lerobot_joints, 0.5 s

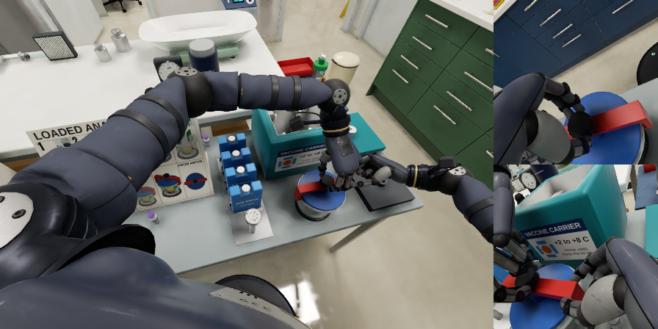R joints 53 41 -71 69 140 -60 -23, 521 -108 134, -57 67 -47, 76 65 0, 11, tips 15 28 124, 15 62 126, 7 45 62, -10 43 56, -22 42 51. L joints 79 14 -90 75 116 -73 -76, 472 -48 157, -1 0 -100, 65 76 0, 28, tips 15 -24 124, 23 -68 125, 6 -67 125, -10 -43 56, -22 -42 51. Torso joints 730. Base. Camera 116 30 650, 52 24 -82, 42 -91 0
{"right_j1.pos": 53.3, "right_j2.pos": 41.3, "right_j3.pos": -70.6, "right_j4.pos": 69.4, "right_j5.pos": 139.6, "right_j6.pos": -60.2, "right_j7.pos": -22.9, "right_grip.pos": 11, "right_thumb_x.pos": 15.2, "right_thumb_y.pos": 27.8, "right_thumb_z.pos": 124.4, "right_index_x.pos": 15.2, "right_index_y.pos": 62.3, "right_index_z.pos": 125.9, "right_middle_x.pos": 6.9, "right_middle_y.pos": 44.6, "right_middle_z.pos": 62.4, "right_ring_x.pos": -9.8, "right_ring_y.pos": 42.8, "right_ring_z.pos": 56.1, "right_little_x.pos": -22.1, "right_little_y.pos": 42.2, "right_little_z.pos": 51.2, "left_j1.pos": 78.8, "left_j2.pos": 13.7, "left_j3.pos": -90.5, "left_j4.pos": 75.0, "left_j5.pos": 116.4, "left_j6.pos": -72.7, "left_j7.pos": -75.9, "left_grip.pos": 29, "left_thumb_x.pos": 15.1, "left_thumb_y.pos": -24.5, "left_thumb_z.pos": 123.9, "left_index_x.pos": 23.2, "left_index_y.pos": -67.7, "left_index_z.pos": 124.8, "left_middle_x.pos": 5.6, "left_middle_y.pos": -67.2, "left_middle_z.pos": 124.9, "left_ring_x.pos": -9.8, "left_ring_y.pos": -42.9, "left_ring_z.pos": 55.5, "left_little_x.pos": -22.2, "left_little_y.pos": -42.1, "left_little_z.pos": 50.8, "t1.pos": 729.6, "forward.pos": 0.0, "left.pos": 0.0, "turn_left.pos": 0.0}

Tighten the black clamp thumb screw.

{"right_j1.pos": 53.2, "right_j2.pos": 41.2, "right_j3.pos": -70.6, "right_j4.pos": 69.1, "right_j5.pos": 139.7, "right_j6.pos": -60.3, "right_j7.pos": -23.2, "right_grip.pos": 0, "right_thumb_x.pos": 15.8, "right_thumb_y.pos": 36.8, "right_thumb_z.pos": 122.0, "right_index_x.pos": 16.2, "right_index_y.pos": 53.4, "right_index_z.pos": 123.5, "right_middle_x.pos": 6.9, "right_middle_y.pos": 44.6, "right_middle_z.pos": 62.4, "right_ring_x.pos": -9.9, "right_ring_y.pos": 43.0, "right_ring_z.pos": 56.1, "right_little_x.pos": -21.7, "right_little_y.pos": 42.2, "right_little_z.pos": 51.1, "left_j1.pos": 81.5, "left_j2.pos": -8.0, "left_j3.pos": -95.8, "left_j4.pos": 49.5, "left_j5.pos": 112.3, "left_j6.pos": -108.0, "left_j7.pos": -134.2, "left_grip.pos": 14, "left_thumb_x.pos": 13.1, "left_thumb_y.pos": -39.4, "left_thumb_z.pos": 119.9, "left_index_x.pos": 22.5, "left_index_y.pos": -60.6, "left_index_z.pos": 123.1, "left_middle_x.pos": 5.6, "left_middle_y.pos": -59.2, "left_middle_z.pos": 122.0, "left_ring_x.pos": -9.8, "left_ring_y.pos": -43.0, "left_ring_z.pos": 55.2, "left_little_x.pos": -21.9, "left_little_y.pos": -42.2, "left_little_z.pos": 51.0, "t1.pos": 730.9, "forward.pos": 0.0, "left.pos": 0.0, "turn_left.pos": 0.0}
